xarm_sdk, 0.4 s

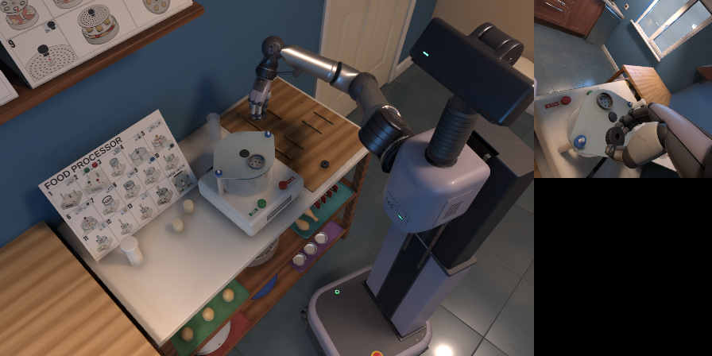R 244 -507 287, 0 0 -100, 82 58 0, 22, tips 12 21 104, 19 56 105, 5 55 105, -9 36 47. Base. Camera 663 388 1257, -27 -54 -80, -90 44 0
arm.set_servo_cartesian([244.5, -507.3, 287.3, 180.0, 0.0, 125.1])
arm.set_gripper_position(235)
arm.move_thumb(12.4, 20.8, 104.2)
arm.move_index(19.3, 56.4, 105.0)
arm.move_middle(5.1, 55.0, 105.1)
arm.move_ring(-9.1, 36.1, 46.8)
base.move(0.0, 0.0, 0.0)

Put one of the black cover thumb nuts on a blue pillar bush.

arm.set_servo_cartesian([257.5, -501.1, 285.8, 179.8, -0.1, 129.1])
arm.set_gripper_position(83)
arm.move_thumb(13.5, 39.8, 98.3)
arm.move_index(18.1, 46.3, 102.0)
arm.move_middle(4.5, 46.9, 102.2)
